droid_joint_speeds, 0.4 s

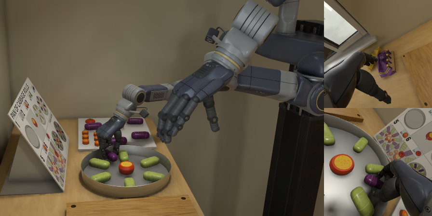R joints 65 54 -83 94 48 -61 10, 537 -258 36, 0 0 -100, 96 27 0, 12, tips 15 28 124, 16 65 125, 7 45 63, -11 42 56, -22 42 51. L joints -7 105 62 66 -60 -101 -51, 580 379 387, 0 0 -100, -100 0 0, 96, tips 15 12 123, 21 -106 124, 4 -106 125, -13 -107 122, -28 -104 102. Torso joints 550. Base. Camera 945 1009 675, -41 -85 -32, -91 42 5

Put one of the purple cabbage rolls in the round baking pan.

[0.01, -0.06, -0.04, -0.05, -0.05, 0.06, -0.03, 1.00, 0.000, 0.000, 0.000, 0.000, 0.000, 0.000, 0.000, 0.000, 0.000, 0.000, 0.000, 0.000, 0.000, 0.000, 0.000, 0.00, 0.00, 0.00, 0.00, 0.00, 0.00, 0.00, 0.00, 0.000, 0.000, 0.000, 0.000, 0.000, 0.000, 0.000, 0.000, 0.000, 0.000, 0.000, 0.000, 0.000, 0.000, 0.000, 0.000, 0.000, 0.000, 0.000]
